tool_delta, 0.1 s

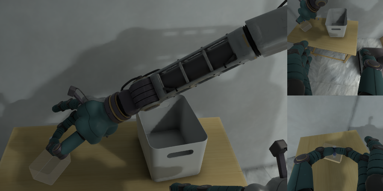R -285 691 747, -83 55 8, 10 1 100, 5, tips 0 -20 208, 37 125 232, 0 14 211, -37 136 228. L 184 568 437, -28 64 72, 95 7 30, 202, tips 0 120 232, 37 -117 234, 0 -117 234, -37 -117 234. Camera 810, 0 57 82, 100 1 0

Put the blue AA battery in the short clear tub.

R502497513499503500495t500505497i500500500m500493496r500506496 L500500500500500500500
